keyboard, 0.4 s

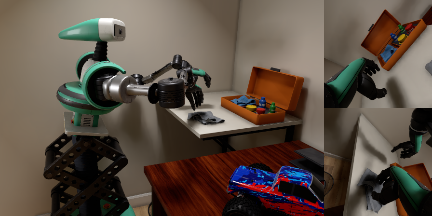R 172 422 1336, 29 96 -6, 21 -1 98, 28, tips 15 26 124, 21 68 126, 4 70 125, -12 70 121, -27 71 109. L 237 365 1533, 26 93 27, -94 31 -13, 56, tips 15 -11 125, 21 -82 126, 4 -82 125, -13 -82 122, -27 -85 109. Base. Camera 498, 0 31 95, 100 -1 0

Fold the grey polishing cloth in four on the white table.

R> a18 f30 w31 i1 e6 thumb 0 -2 0 index 0 2 0 middle 0 -2 0
